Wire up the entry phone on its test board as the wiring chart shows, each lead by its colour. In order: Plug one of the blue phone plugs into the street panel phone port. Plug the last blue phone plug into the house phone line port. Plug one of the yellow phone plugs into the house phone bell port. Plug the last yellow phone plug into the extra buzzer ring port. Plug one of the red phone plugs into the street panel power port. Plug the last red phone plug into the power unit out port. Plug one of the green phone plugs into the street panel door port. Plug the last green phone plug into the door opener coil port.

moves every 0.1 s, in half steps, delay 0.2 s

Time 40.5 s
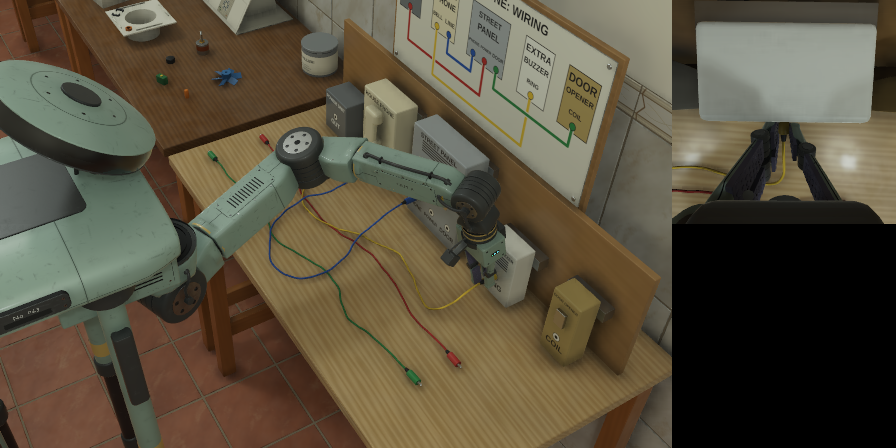C543 R578794525521597513552500414014e488750563

hold
hold
hold
R493492496
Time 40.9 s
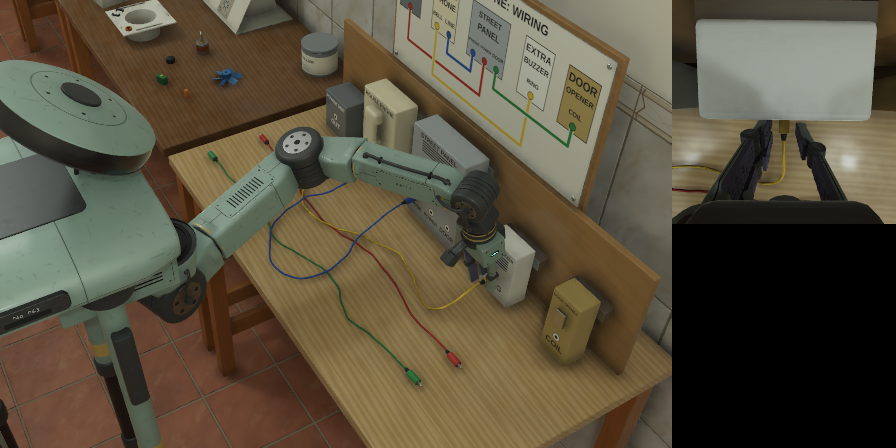C543 R578794525521597513552500414030e488750563

R475476484500504500500
R461466471500514500500
R460474461503532499500
R469488457503548499500e483496514
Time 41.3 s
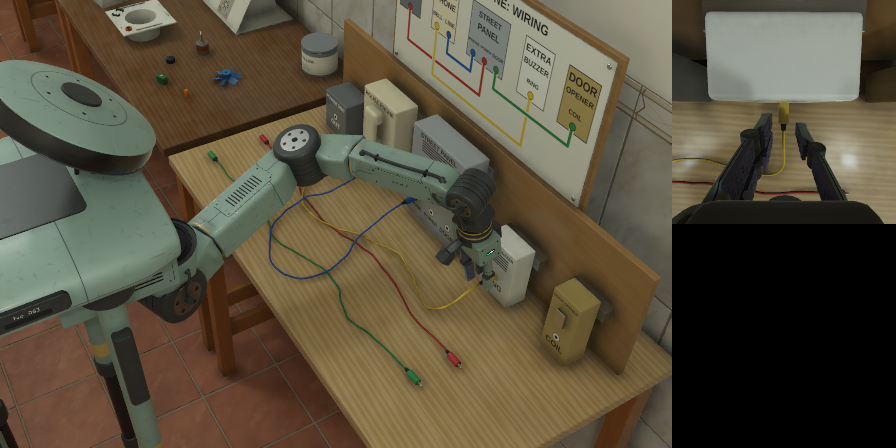C543 R573790522522597512548500412030e486748564

R476498457504556500500e490502510
R479502460504556500500e495510509
R479504460503558502500e494514510
R480504459502556501500
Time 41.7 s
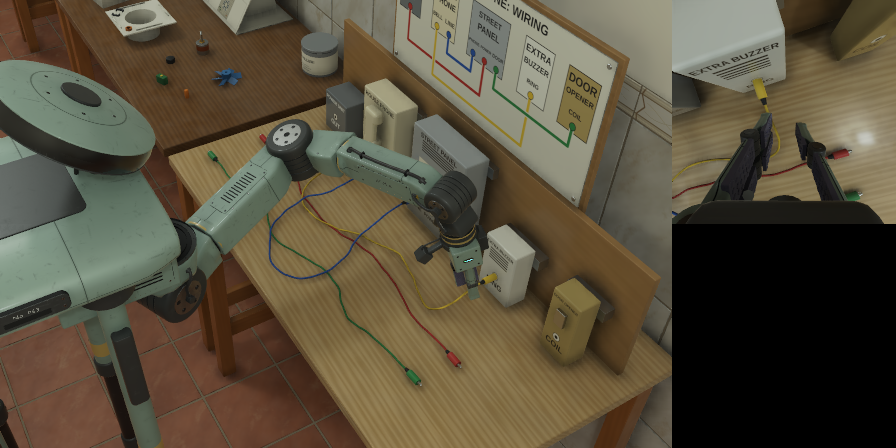C543 R567788513526596506511503401030e484749567

R480504459503556499500
R479504460504556500500
R479506460504558500500e503516504
R480508459503558499500e503516502
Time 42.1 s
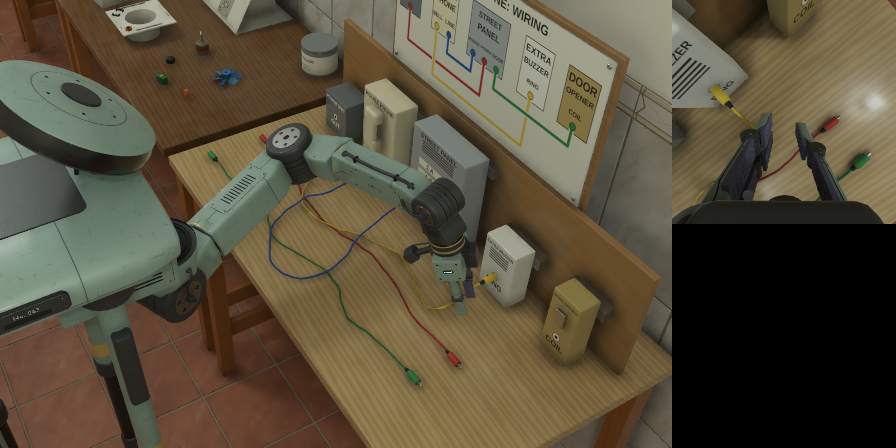C543 R563789504527596497469506405030e484752568

R482512462503556499500e506520501
R481516464504556500500e510524499
R482518467504554500500e510524499
R483518470503550499500e507522499
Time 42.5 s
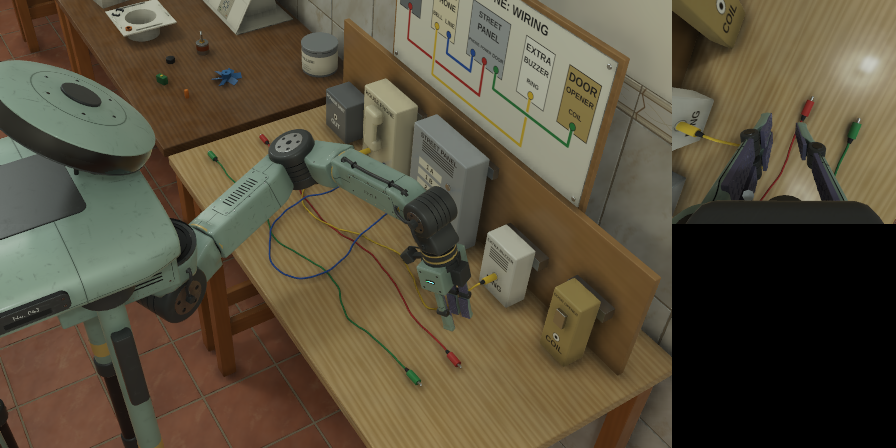C543 R558792495524596488429509430030e485756568

R488514477503538499500
R493510484502524501500
R497504494500510500500
hold
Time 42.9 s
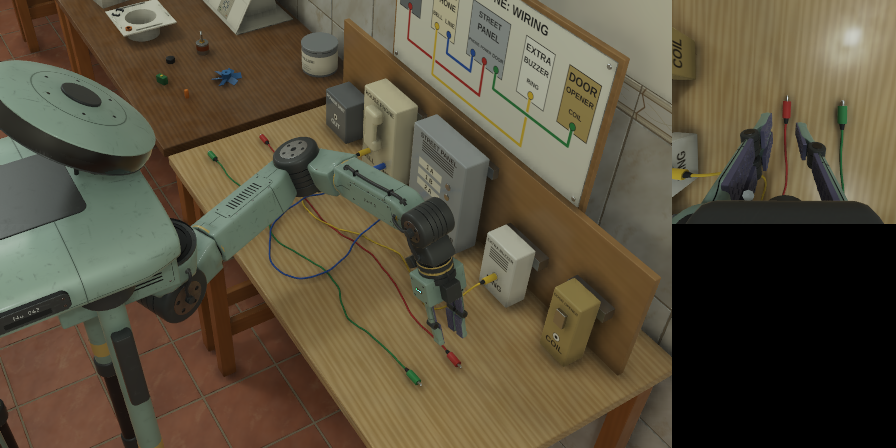C543 R556795491521597485414511449030e487760567

hold
hold
R504514497499500502492
R506526494
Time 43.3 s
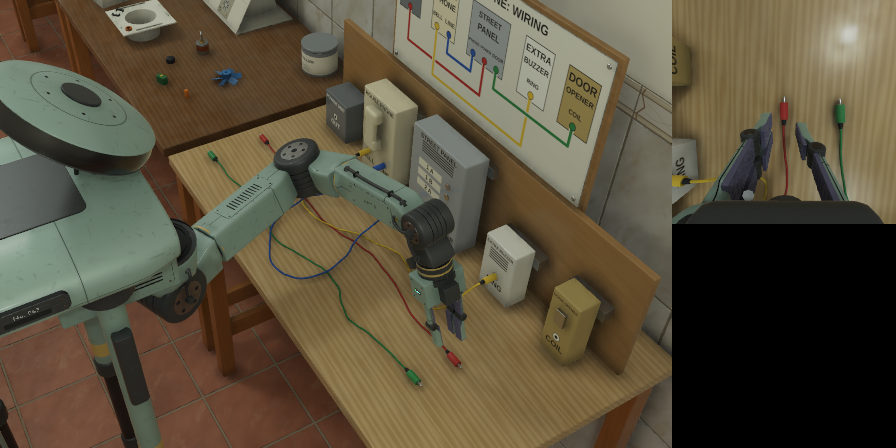C543 R556795491521596484414511450030e487760568

R508532493
R508530493
R506526494501498498500
R505524496
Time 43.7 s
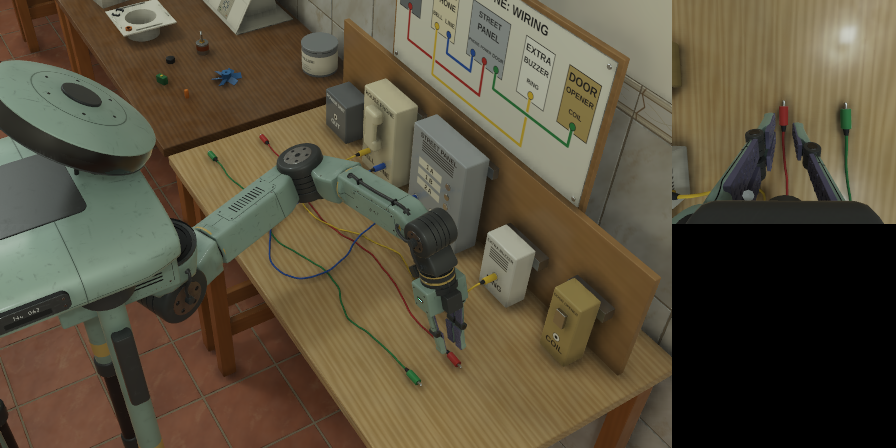C543 R557801490520597484414510451022e489764567

R504520497
R504518497e500500500
hold
hold
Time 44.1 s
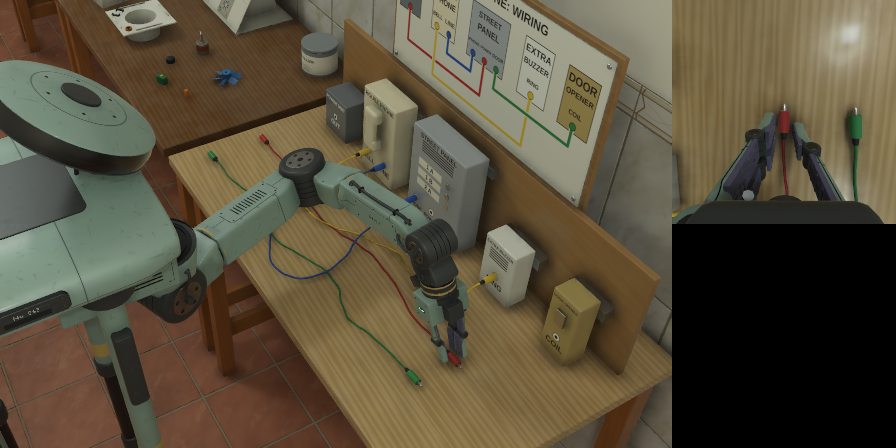C543 R558806489521596484414511450022e489765567

R500502500
R500502500500500500478
hold
hold
hold
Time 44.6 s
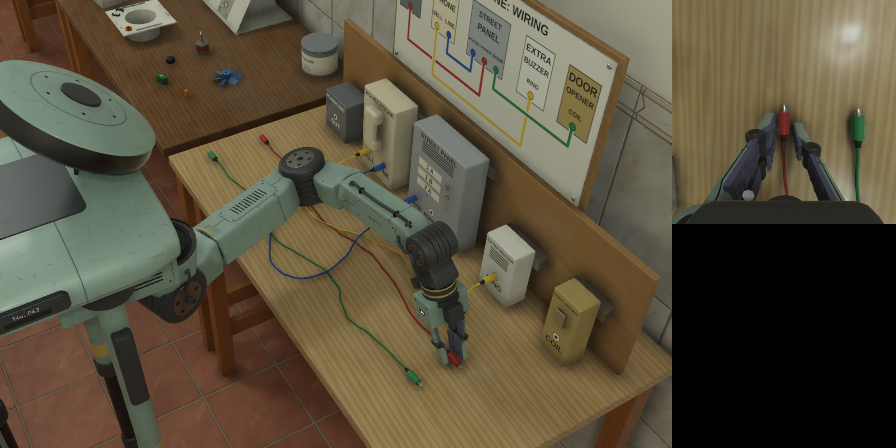C543 R558806489521596484414511450015e489765567

hold
hold
hold
hold
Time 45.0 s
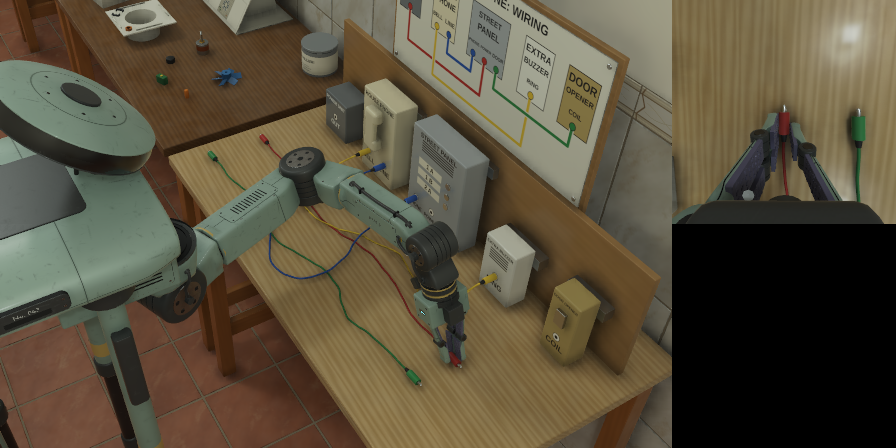C543 R558806489521596484414511450013e489765567

R500478500499490502500
R499456502497476501500
R495442520497462501500
R489446544497452501500
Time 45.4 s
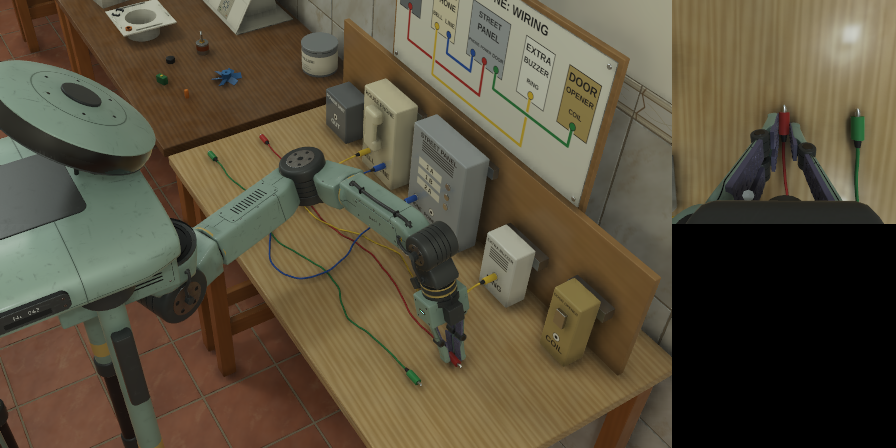C543 R558803489521596485417510445013e489762566

R480462573496446500500e449472538
R471482596495444502500e433484550
R470494607496444503500e428492551
R471498605496446503500e430494543
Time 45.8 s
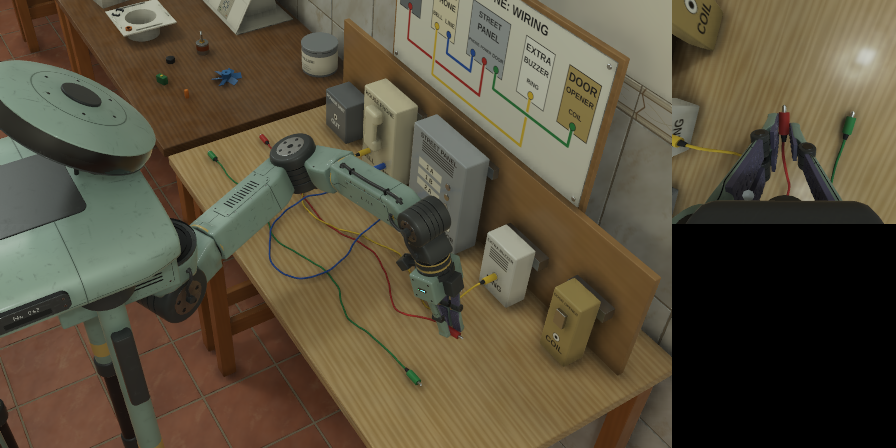C543 R555793501526596491442508419013e479757574

R471496605497446501500e426494541
R468494606497446501500e430494534
R468494606496446503500e431494530
R470496607496446503500e433494525
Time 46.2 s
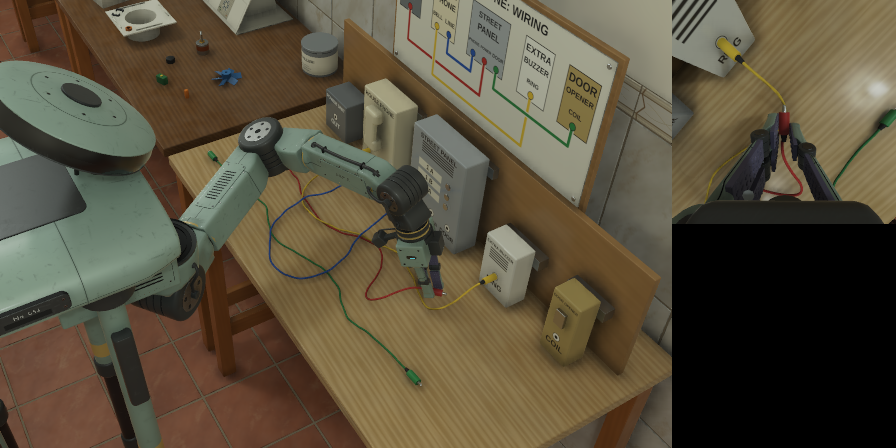C543 R548792524528596499480505402013e463756583

R471496605496446503500e438496520
R469496604497446501500e441492515
R470496602497446501500
R476498592497452501500
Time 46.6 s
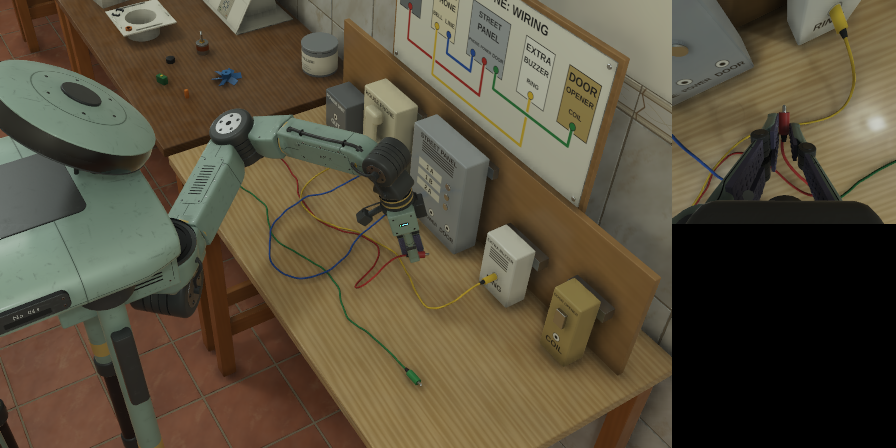C543 R540791550525597508525501403013e449755587

R496504576499466502500
R518512554501482503500
R534514537502492501500e518500496
R535514524
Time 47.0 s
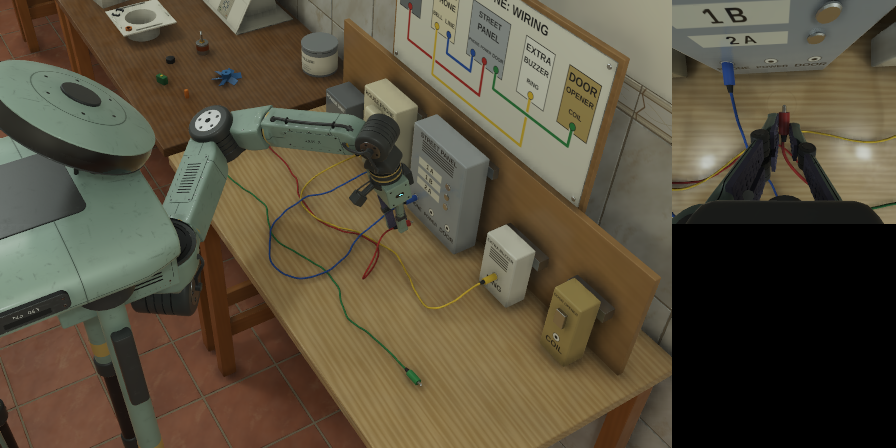C543 R538791565522597512549500413013e444756588

R521508512501500498500
hold
hold
hold
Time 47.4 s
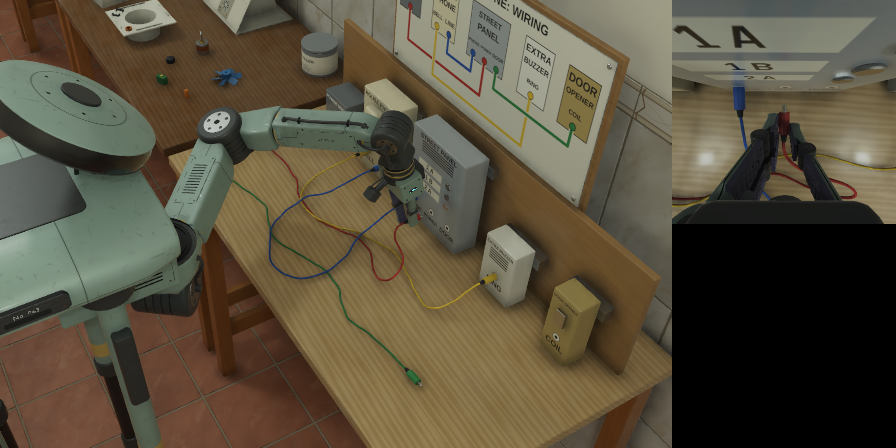C543 R544794570521597513551500414013e447756588

hold
hold
hold
R502500501
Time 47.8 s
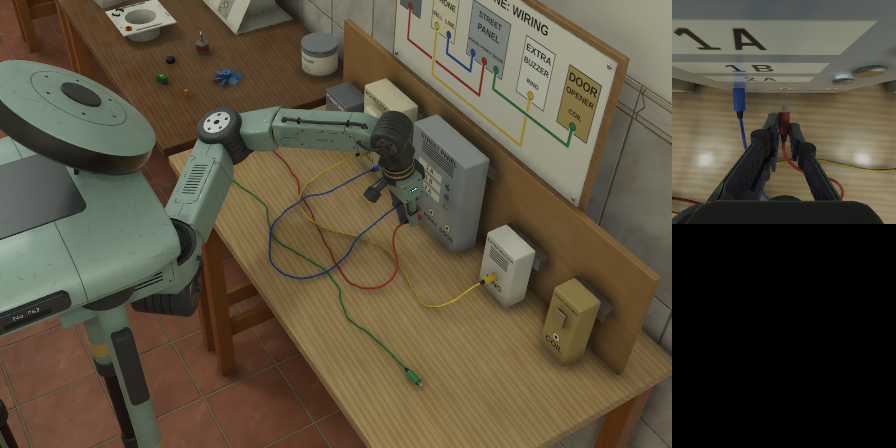C543 R544794570522597513551500414013e447756588

R510500506
R518502508500498500500
R518502508
R516500509
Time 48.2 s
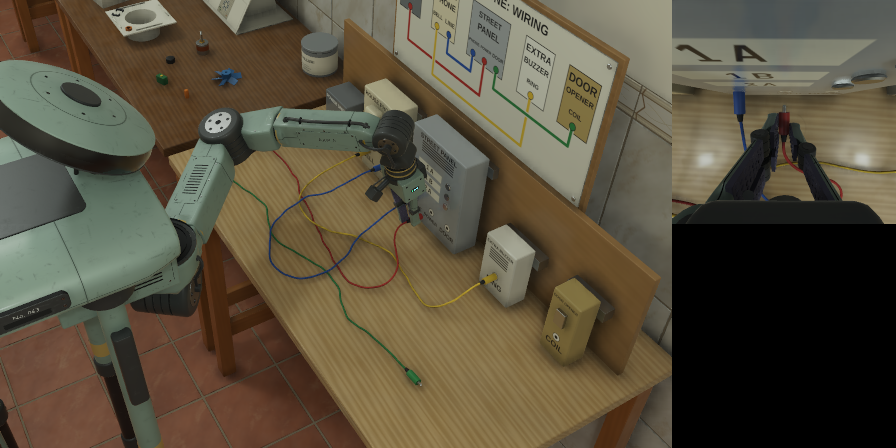C543 R546794571521597513551500414013e448756588

R513498510
R512500507
R512500507
R514500508
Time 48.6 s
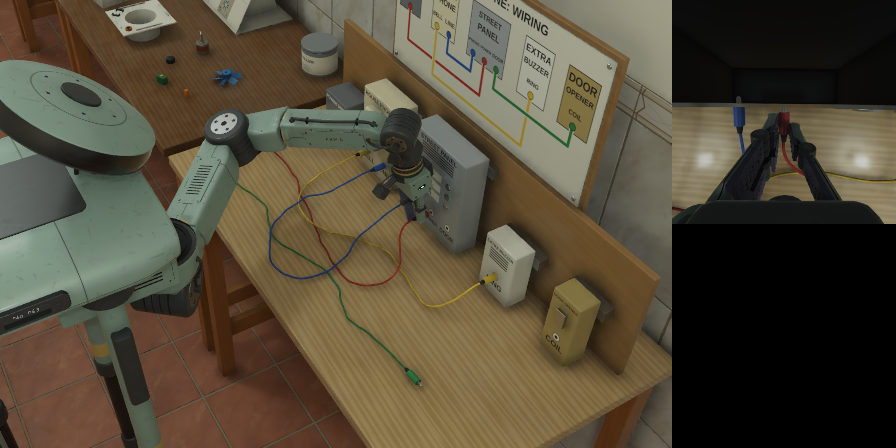C543 R549794572521597513551500414013e451757587

R516500509
R516502512
R515502511
hold
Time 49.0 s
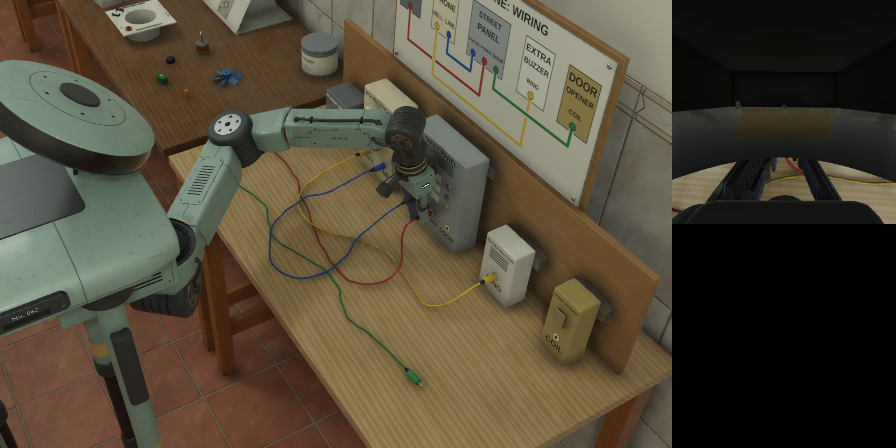C543 R550794573520597512551500414013e453757586

R505502503
R502502501
R498502499
R496500500e493494501
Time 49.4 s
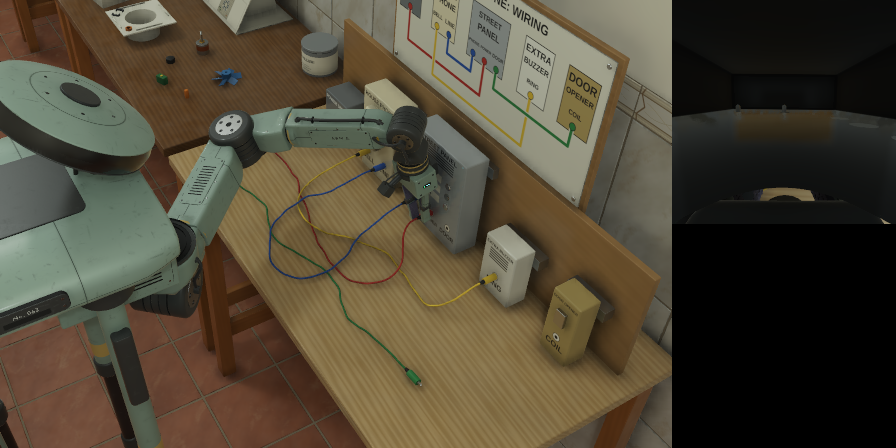C543 R550794573521597512551500414013e453757587

R497500498
hold
hold
R500500500500500500500
